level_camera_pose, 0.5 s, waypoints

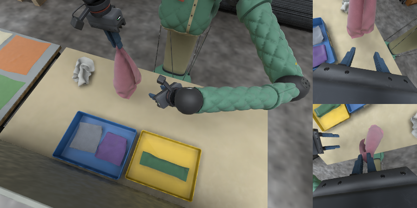R -131 400 411, 17 98 -6, -89 18 42, 13. L 24 556 299, -44 72 53, 77 1 63, 55. Base. Camera 847, 3 92 40, 100 -4 0
R467600353517598494411518542013 L506639325456572553577501563055 B500500500

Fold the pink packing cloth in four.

R467600353516598494402517507007 L501639325464572559586500552050
